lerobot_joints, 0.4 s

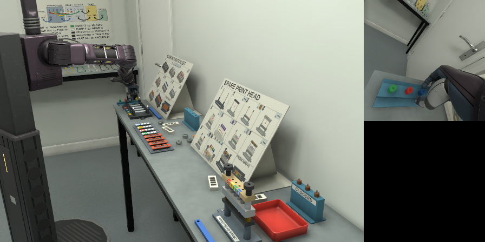R joints 84 11 -116 70 61 -33 53, 597 46 26, 0 1 -100, 87 49 0, 13, tips 13 21 105, 13 57 105, 5 36 62, -8 34 55, -18 33 50. Torso joints 718. Base. Camera -697 -1464 559, 71 62 -33, 65 -76 -3
{"j1.pos": 83.8, "j2.pos": 11.5, "j3.pos": -115.8, "j4.pos": 70.2, "j5.pos": 60.7, "j6.pos": -33.4, "j7.pos": 52.8, "grip.pos": 16, "thumb_x.pos": 12.7, "thumb_y.pos": 21.2, "thumb_z.pos": 104.8, "index_x.pos": 12.7, "index_y.pos": 57.1, "index_z.pos": 105.4, "middle_x.pos": 5.2, "middle_y.pos": 36.4, "middle_z.pos": 62.4, "ring_x.pos": -7.9, "ring_y.pos": 33.9, "ring_z.pos": 55.4, "little_x.pos": -17.7, "little_y.pos": 33.0, "little_z.pos": 50.1, "t1.pos": 717.8, "forward.pos": 0.0, "left.pos": 0.0, "turn_left.pos": 0.0}

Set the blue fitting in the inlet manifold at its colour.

{"j1.pos": 83.9, "j2.pos": 11.6, "j3.pos": -115.8, "j4.pos": 70.2, "j5.pos": 60.9, "j6.pos": -33.4, "j7.pos": 52.5, "grip.pos": 16, "thumb_x.pos": 12.7, "thumb_y.pos": 21.3, "thumb_z.pos": 104.8, "index_x.pos": 12.5, "index_y.pos": 57.4, "index_z.pos": 105.4, "middle_x.pos": 5.1, "middle_y.pos": 36.4, "middle_z.pos": 61.7, "ring_x.pos": -7.9, "ring_y.pos": 33.9, "ring_z.pos": 55.4, "little_x.pos": -18.1, "little_y.pos": 33.0, "little_z.pos": 49.6, "t1.pos": 717.8, "forward.pos": -0.1, "left.pos": 0.2, "turn_left.pos": 0.0}
